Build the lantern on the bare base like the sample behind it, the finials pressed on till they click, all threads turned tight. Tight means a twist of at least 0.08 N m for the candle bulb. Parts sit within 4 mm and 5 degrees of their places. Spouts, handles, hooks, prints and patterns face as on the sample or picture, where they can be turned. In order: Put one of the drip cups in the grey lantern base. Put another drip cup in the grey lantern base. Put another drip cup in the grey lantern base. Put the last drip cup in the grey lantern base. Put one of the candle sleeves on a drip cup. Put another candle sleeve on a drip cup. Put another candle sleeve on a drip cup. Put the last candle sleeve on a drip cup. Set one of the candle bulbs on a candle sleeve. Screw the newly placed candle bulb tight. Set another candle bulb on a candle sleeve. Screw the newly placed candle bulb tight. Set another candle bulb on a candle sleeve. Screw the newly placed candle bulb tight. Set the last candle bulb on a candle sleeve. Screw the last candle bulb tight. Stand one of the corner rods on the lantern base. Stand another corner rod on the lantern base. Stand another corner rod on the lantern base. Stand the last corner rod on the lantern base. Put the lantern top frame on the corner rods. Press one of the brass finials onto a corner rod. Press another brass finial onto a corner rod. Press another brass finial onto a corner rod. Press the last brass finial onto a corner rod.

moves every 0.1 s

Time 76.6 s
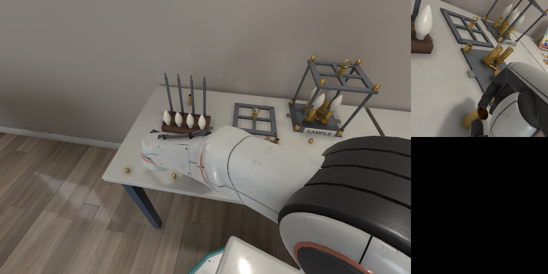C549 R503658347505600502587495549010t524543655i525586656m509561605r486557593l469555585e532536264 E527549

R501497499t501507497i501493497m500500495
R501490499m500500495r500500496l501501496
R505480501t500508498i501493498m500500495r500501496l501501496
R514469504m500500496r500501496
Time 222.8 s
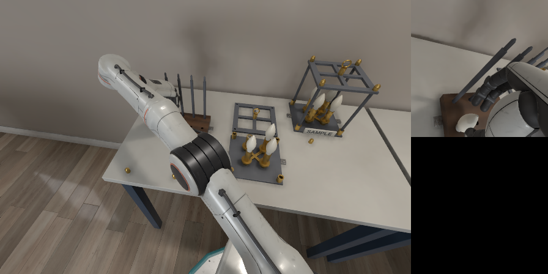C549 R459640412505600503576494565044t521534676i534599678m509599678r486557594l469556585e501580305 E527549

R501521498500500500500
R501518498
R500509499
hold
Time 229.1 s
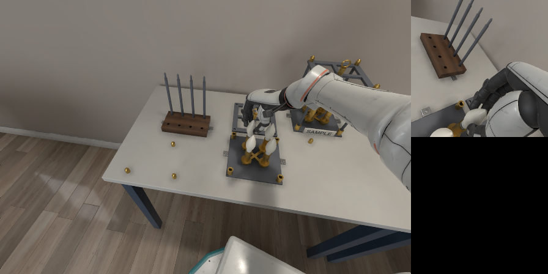C549 R548628378498600503463496593023t521543676i534587678m508586678r485561580l469559573e552532251 E527549

R500500498500522499500
R500500498501520500500
R500500498501518500500
R499500498500517500500
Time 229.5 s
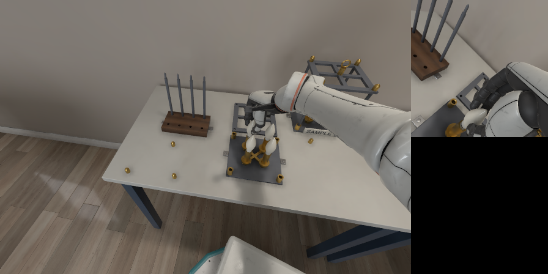C549 R548628378498600504489496599023t521543676i534588678m508586678r485561580l469559573e551531245 E527549

R499500498500517499500
R499500498500518499500
R499500498500519500500
R500500498500520500500
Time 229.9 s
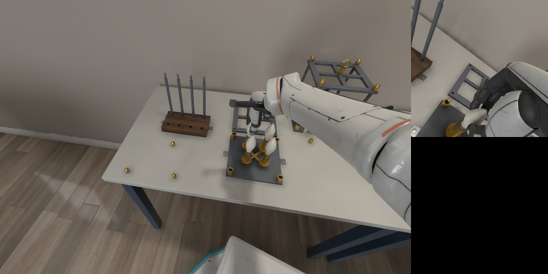C549 R548628378500600505515496599023t521543676i534588678m508587678r485561580l469559573e551531244 E527549

R499500499500521500500
R499500499500524500500
R499500499499531499500
R499500499499537499500
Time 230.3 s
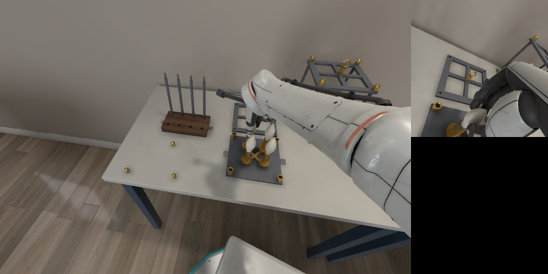C549 R548628378501600504554496584023t521543676i534588678m508587678r485561580l469559573e550531248 E527549

R499500500500539499500
R500500500500539500500
R500500500499540500500
R500500500499541500500
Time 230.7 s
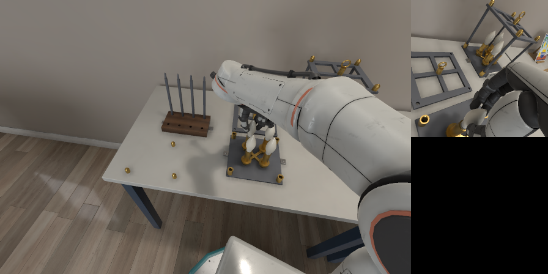C549 R548628378503600504591496540023t521542676i534587678m508586678r485561580l469559573e546534263 E527549

R500500500499542500500
R500500500499541500500
R500500500499542500500
R501500500499543500500
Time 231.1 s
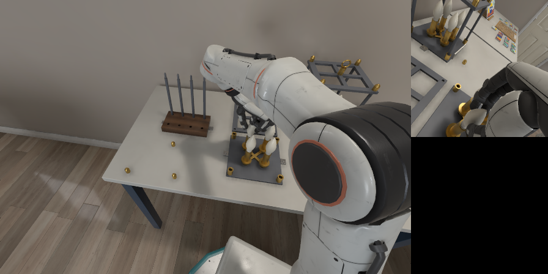C549 R548628378504600502598496478023t521542676i534588678m508586678r485561580l469559573e540541283 E527549

R501500500499542501500
R501500500499542501500t503514497i498489497
R501500500500541501500
R501500500500537501500
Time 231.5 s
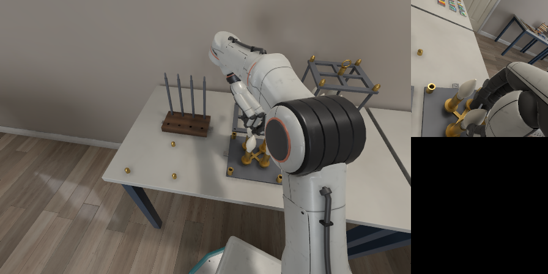C549 R548628378504600499566497425023t522542677i534587678m508586678r485561580l469559573e540551299 E527549

R501500500500523501500
hold
hold
R501498500t502511497i499492497m500495498
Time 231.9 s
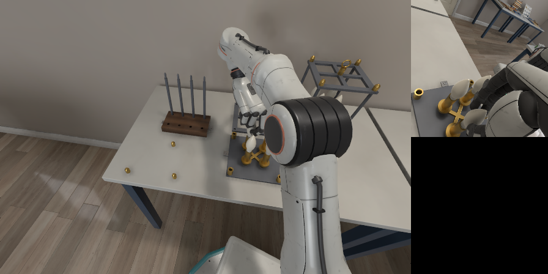C549 R548628378503600498550497414023t521542677i534587678m508586678r485561580l469559573e542555304 E527549

R501495500t501504499i500497499m500498499
R501492499500500500500t500499500i500501500m500501500
R501489499500498500500m500501500
R501490498501489501500t500498500i499502500m500502500
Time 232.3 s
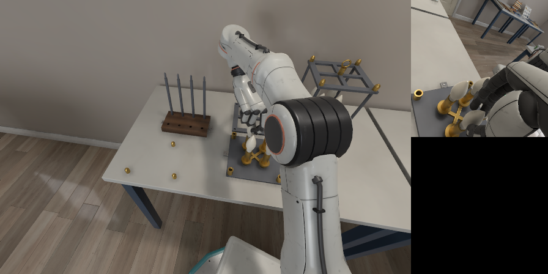C549 R548626378503600498551497414025t521542677i534588678m508587678r485561580l469559573e542555303 E527549

R501495497503479502500t500497500i500503500m500503500
R500496497504471503500t500499500i500504500m500504500r500497504l501497503
R500496498504467504500t500501500i500502500r501496506l501497508
R501496499503463505500r500499507l500499506
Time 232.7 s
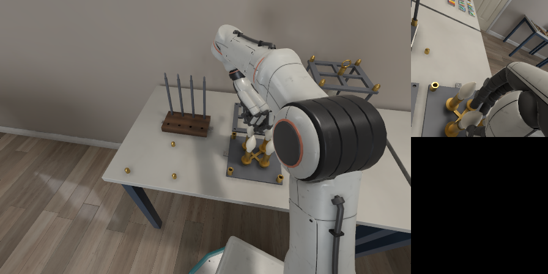C549 R548625378499600502577502436030t521540677i534592678m508591678r486559582l469557574e541546292 E527549

R502496499503460505500r500499504l501499504
R501496498502456504500r500500503l501500502
R500497498501454501500r500500503l501500502
R500498499501453500500r500500503l500500502
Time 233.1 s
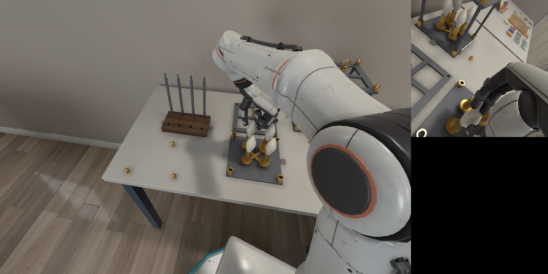C549 R548624378491600499600509501030t521541677i533592678m508592678r486558589l470556581e544537274 E527549

R501498499501453500500r500500503l500500502
R502498498502452500500r500500503l500500502
R501498498502453500500r500500503l501500502
R501498499502457500500
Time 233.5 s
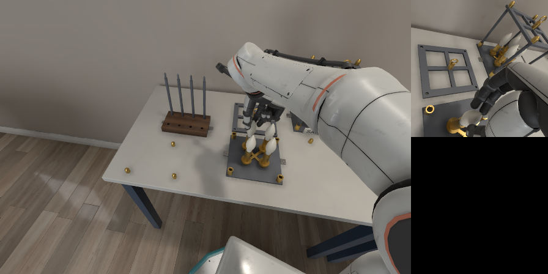C549 R548624378493600494579509560030t521541677i533592678m508592678r486558592l469556583e549532257 E527549

R501498499502462500500
R501499499501466500500
R501499499501470500500
R501499499501472501500
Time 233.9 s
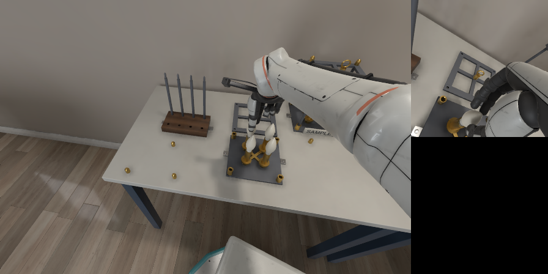C549 R548624378499600491530509595030t521541677i533592678m508592678r486558593l470556584e550532250 E527549

R502498499501473501500
R502498499501474501500
R502499499501475501500
R501500499501475501500
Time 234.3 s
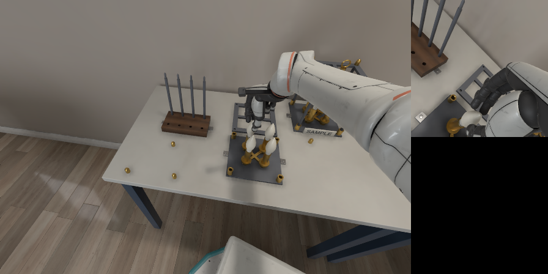C549 R548624378502600492491508599030t521541677i533592678m508592678r486558593l470556584e551532250 E527549

R501500499500474501500
R501499500500474501500
R501499500500475501500
R501499499500484501500
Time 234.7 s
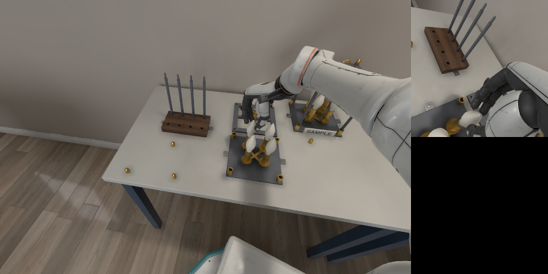C549 R548624378505600493454508588030t521541677i533592678m508592678r486558593l470556584e552532256 E527549

hold
hold
hold
hold
R500500499t500503500i500496500m501496500
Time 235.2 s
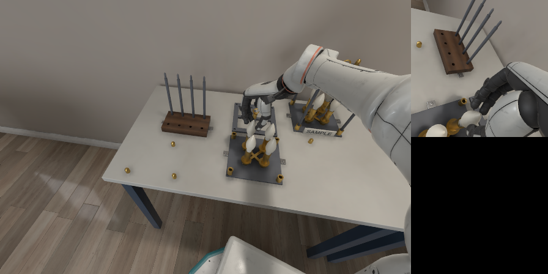C549 R548624378505600493449508586030t521541677i533592678m508592678r486558593l470556584e553532257 E527549

R500501499t500505500i500494500m501494500
Rt500505500i500494500m500494500
R501500499t500505500i500494499m500494499
Rt500504500i500494499m500499499
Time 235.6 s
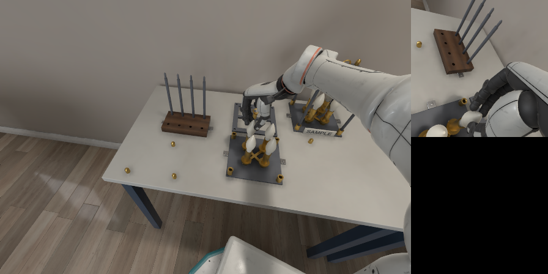C549 R548624378505600493449508586018t522546677i534585678m509586679r486558593l470556584e553532257 E527549

R501500499500502500500t500504500i500499500m500499499
R501500498500511500500t500502499i500498499m500497498
R501499498500522500500t500507497i499496498m500494498r500500497l500500498
R501500498500527500500t501511497i499493498m499492498r500500496l501500496
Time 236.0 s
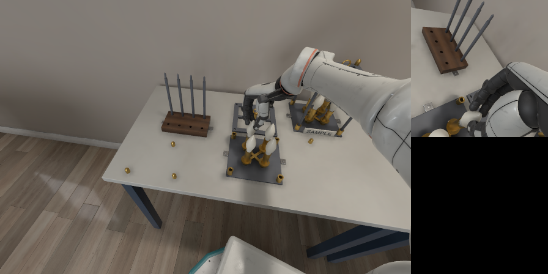C549 R548624378503600492465508593016t521548676i534584678m509586678r486558593l470556584e552532254 E527549

R501500498500526500500t501512497m499492497r500500496
R500500498500526500500t502514496i498493498m499491496r500500496l501501496
R500500499500526499500m500491496r500500496l501501496
R500500499500525499500r500501496
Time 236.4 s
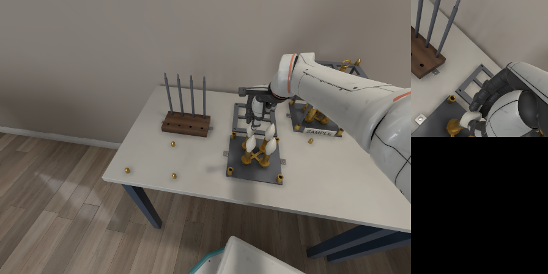C549 R548624378499600492504508600014t521550676i534584678m508585678r486557587l470557578e551532250 E527549

R500500498499526500500r500501496l500501497
R500500498499527500500t501513496r499501496l500501497
R500500499499530499500
R500500499499533499500r499501497l500501497
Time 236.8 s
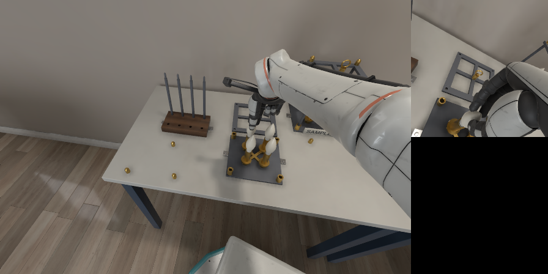C549 R548624378496600493544508590014t521550676i534584678m509585678r486558582l470558575e550532251 E527549

R500500499499535500500
R500500499499540500500
R500500499499545500500r500502499l500501499
R500500499499548500500
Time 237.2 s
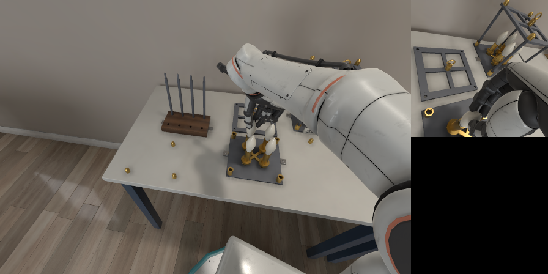C549 R548624378492600497587508549014t521550676i533583678m509585678r486559580l469559573e547533261 E527549

R500500499499547500500
R500500499498548501500
R500500499498548501500
R500500499498549501500
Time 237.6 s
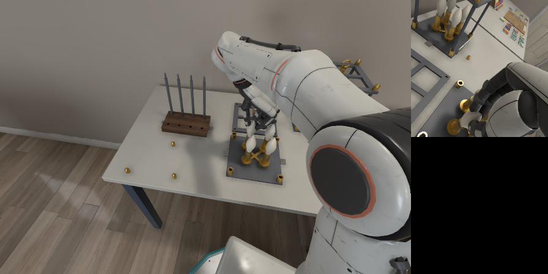C549 R548624378492600503599509488014t520549676i533583678m509585678r486560580l469560572e543539279 E527549

R500500499499551501500
R500500499499554502500
R500500499500555502500
R500501499500556502500
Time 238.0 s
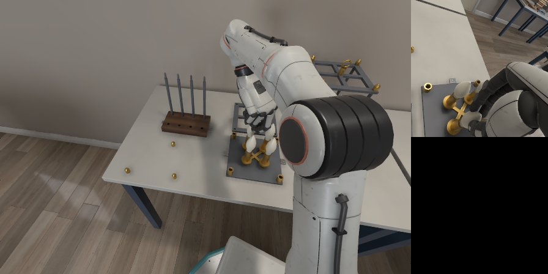C549 R548624378497600508552509415014t520549676i533583678m509585678r486560580l469560572e544548296 E527549

R500501500500555502500
R500500500500552502500
R500500500500546502500
R500500500500543502500
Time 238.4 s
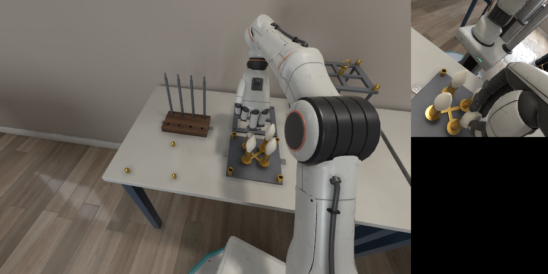C549 R548624378503600509478509403014t520549676i533583678m509585678r486560580l469560572e550553303 E527549

R501500499501541501500
R501500499501535501500
R501500499502519502500
hold
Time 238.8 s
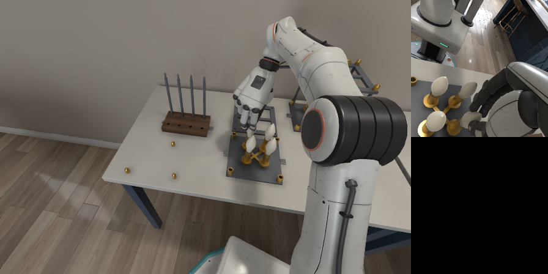C549 R548625378506600506436509424014t520549676i533583678m509585678r486560580l469560572e555551300 E527549

Rt504513496i499494498r500501499
R501500500501500500500
hold
R501500499
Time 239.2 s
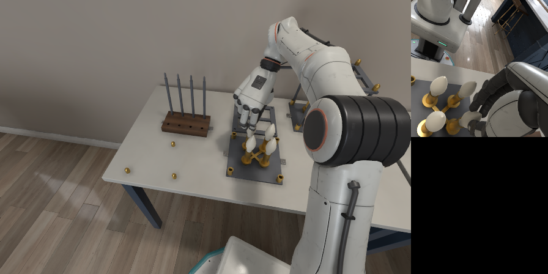C549 R548625378506600507436509424014t521549676i534583678m509585678r486561579l469560572e555551299 E527549

Rt501508498i499496499m500495498
R501499499t500501500i500499500m500499500
Rt500499500i500501500m500501500
R501499499t500499500i500501500m500502500
R501498499500493500500t500498500i500502500m500503500
R501498499500478500500t500497500i500503500m500503500
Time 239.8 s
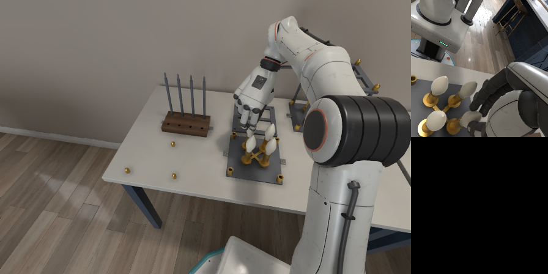C549 R548624378505600508439509421018t521548676i534585678m509587678r486561579l469560572e555551300 E527549

R500499499500465500500t500495500i500505500m500504500r500498503l501498503
R499500498500460499500r500499505l500498505
R499500498500459499500r500496506l501497508
R500499499500455499500r500498507
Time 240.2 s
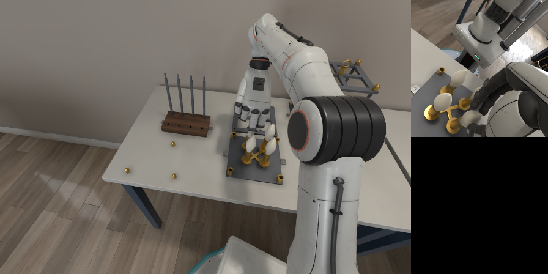C549 R548624378500599510490510401026t521543676i534590678m509591678r486559584l469557577e550553302 E527549

R500499499500448499500r500500506l500500504
R500499498500444498500r500501505l500500502
R500499498500444498500r500500503l501500502
R500498499500445498500r500500503l501500502
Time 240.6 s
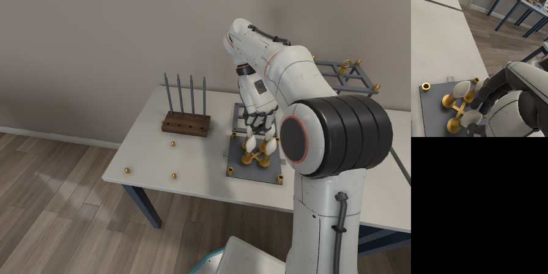C549 R548624378494599508557510418027t521543676i534590678m509591678r486558591l469557581e543547293 E527549

R500498499500447498500r500499502l501500502
R500498499500449499500r500499502l500499502
R500498499500450499500
R500498498501452499500
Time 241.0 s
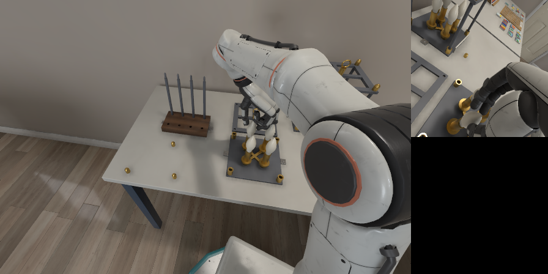C549 R548624378491600500599509492027t521543676i534590678m509591678r486557594l469556584e544538277 E527549

R499498498502452500500
R500498498502452500500
R500498499501452500500
R500498499501455500500
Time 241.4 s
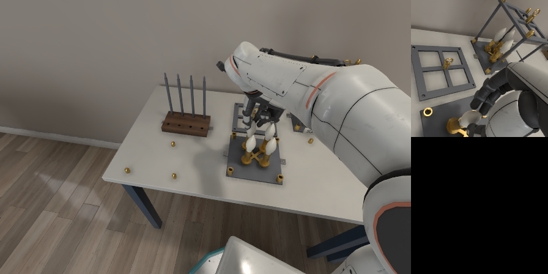C549 R548624378493600494579509560027t521543676i534590678m509591678r486557594l469555584e548533259 E527549

R500498499502460500500
R500499498502463500500
R501499498502467501500
R501499499501470501500
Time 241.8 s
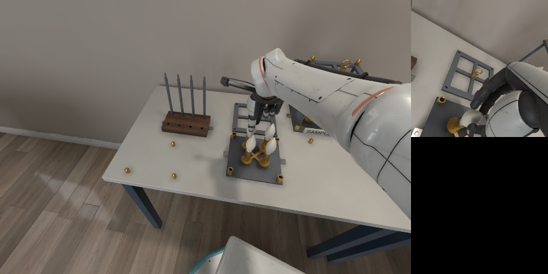C549 R548625378498600491535509593027t521543676i534590678m509591678r486557594l469555584e550532251 E527549

R501498500501473501500
R501498500501474501500
R501498499501474501500
R501499499501475501500
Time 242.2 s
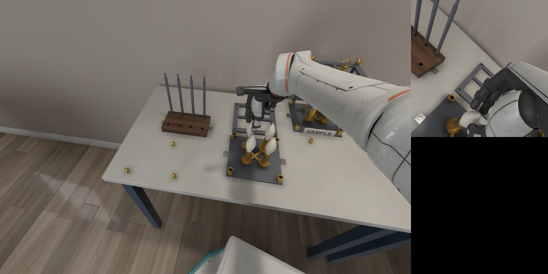C549 R548624378502600491495509599027t521543676i534590678m509591678r486557594l469555584e551532251 E527549

R501499499501474501500
R500499499501473501500
R500499499500473501500
R500499500500480501500
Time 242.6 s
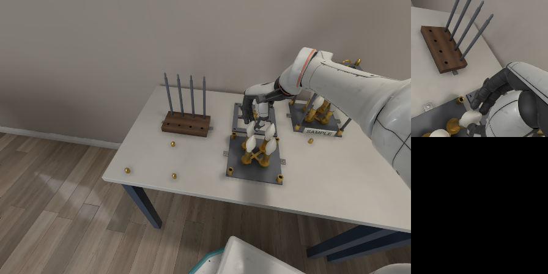C549 R548624378505600493461508592027t521543676i534590678m509591678r486557594l469555584e552532255 E527549

R501499500500491501500
R500499499500498501500
hold
Ri500499500m500499500
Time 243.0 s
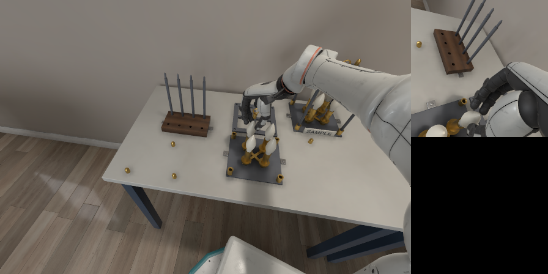C549 R548624378505600493449508586027t521543676i534590678m509591678r486557594l469555584e553532257 E527549

R501500499t501504500i500494500m500495500
R501501499
Ri500494500m500495500
Rt500503501i500499500m500495500
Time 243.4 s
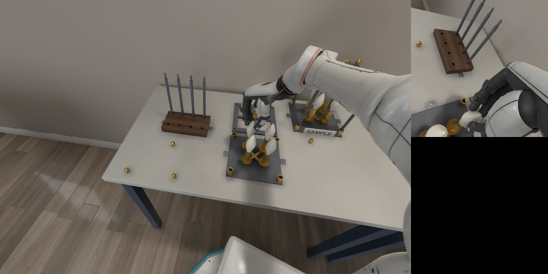C549 R548625378505600493450508586017t522547676i534585679m509586678r486557594l469555584e553532257 E527549

Rt500503501m500495500
R501500498t500504500m500499499
R501500498500507500500t500504498i499495499m500497498l501500500
R501501498500518500500t501509497i499492498m500494497r500501496l501501497
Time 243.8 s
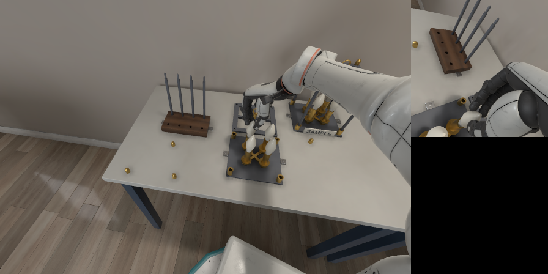C549 R548625378504600493456508590015t521548677i534584679m509585678r486557594l470555584e553532256 E527549

R500500498500526500500t501514495i498490497m499490496r500500496l501501496
R500500498500527500500t501515495r500500496
R501500498500526500500r499500496l501501496
R501500498500526500500r499500496
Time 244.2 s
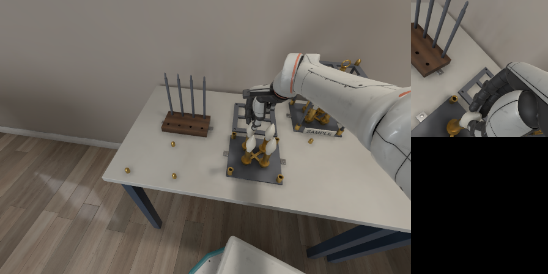C549 R548625378500600493495507600014t521549676i534583678m508585678r486557588l470557579e551532251 E527549

R500500498499525499500r500501496l501501497
R500500498499526499500r500501496l500501497
R500500498499527499500
R500500498499528500500r500501496l500501497
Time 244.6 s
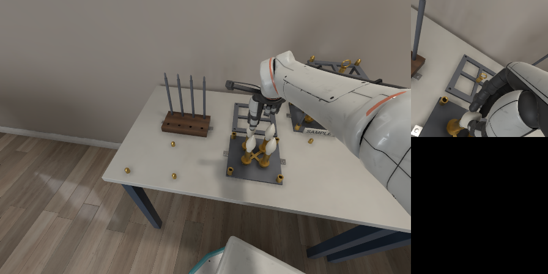C549 R548625378497600493534508594014t521549676i534583678m508585678r486558584l470558575e551531249 E527549

R501500498499531500500
R500500498499534500500r500501497l500501497
R500500498499538500500
R500500499498543500500r499502498
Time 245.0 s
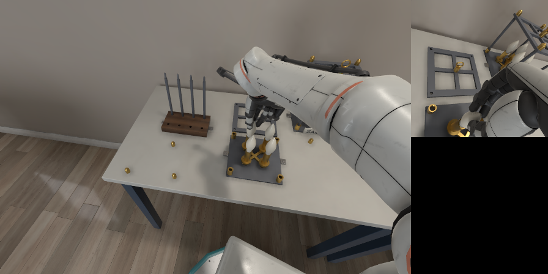C549 R548625378493600496578508563014t521549676i534583678m508585678r486559580l469559572e549532255 E527549

R500500499498547500500
R500500499498547500500
R500500499498548500500
R499500499499549501500
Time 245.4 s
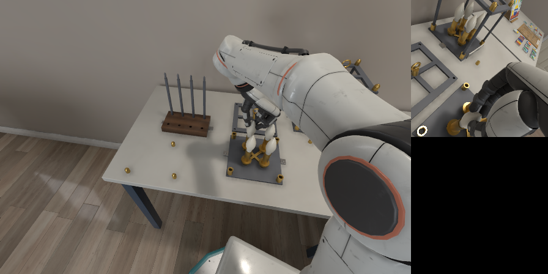C549 R548625378492600502600508496014t521549676i534582678m508585678r486560579l469559572e544536272 E527549

R499500499499549501500
R500500499499550501500
R500500499499552502500
R499500499499555502500
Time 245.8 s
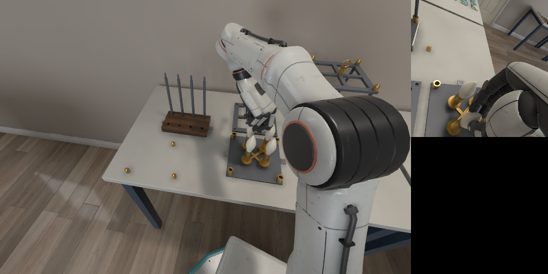C549 R548625378495600508568509428013t521549676i533582678m508585678r486560579l469559572e543545290 E527549

R499500500499556502500
R499501500500557502500
R500501500501553502500
R500500500501547502500
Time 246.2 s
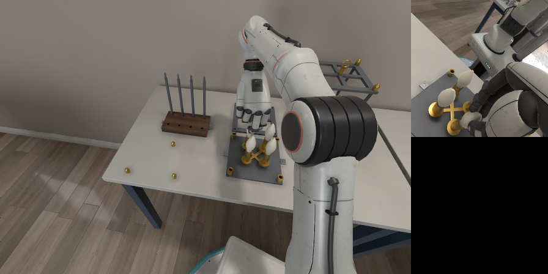C549 R548625378502600509494509401013t521549676i533582678m508585678r486560579l469559572e548553302 E527549

R500500501501544502500
R501500500501542502500
R501500500501540502500
R501500500501526501500
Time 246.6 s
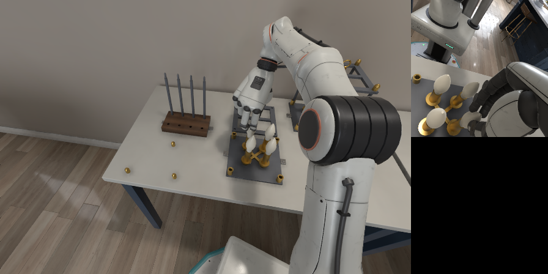C549 R548625378506600506439508421013t521549676i533582678m508585678r486560579l469559572e554552301 E527549

R501500500502510501500
hold
hold
R501499500t501511497i499495498m500492497
Rt500504499i500498499m500497499
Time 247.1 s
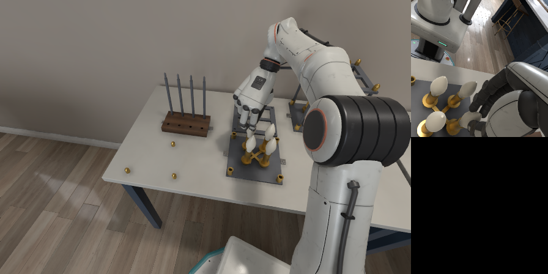C549 R548625378506600507436509424014t521549676i534583678m508585678r486560579l469559572e555551300 E527549

R501498500t500499500i500501500m500501500
R501498500501497500500t500499500m500501500
R501498499501483500500t500498500i499501500m500502500
R501499499500467500500t500497500i500501500m500502500
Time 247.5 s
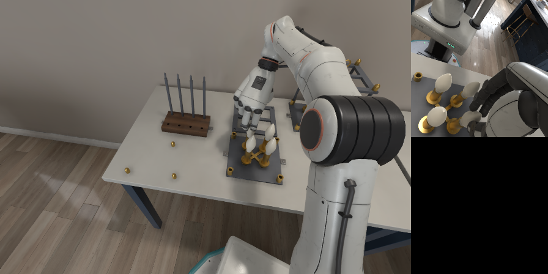C549 R548624378504600509450509414018t521547676i533585678m508587678r486560579l469559572e554551300 E527549

R500499499500460499500t500495500i500505500m500504500r500499501l500499501
R500500499500460499500i500506499r500500505l501498505
R500499498500456499500i500505499r500498505l500498504
R500500499500450499500i500502500r500498510l501498508
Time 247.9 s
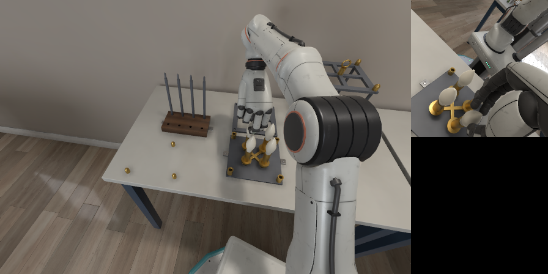C549 R548625378498599510512510401027t521543676i534591677m508590678r486559584l469557576e548552301 E527549

R499499498500445498500l500499505
R500499498499444498500r500499506l500500504
R500498499500444498500r500500503l501500502
R501498499500446499500r500500503l501500502
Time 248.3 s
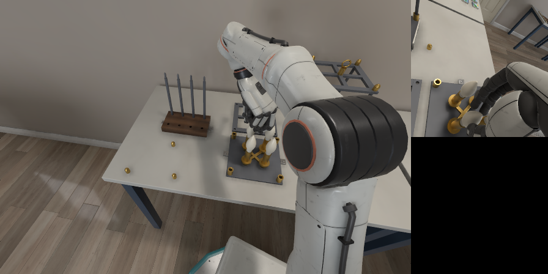C549 R548625378492600506582510443027t521543676i534591678m508590678r486557592l469556582e543545291 E527549

R500498498500448499500l501500502
R500499499501449499500l500499502
R500498499501451499500
R499498498501452499500
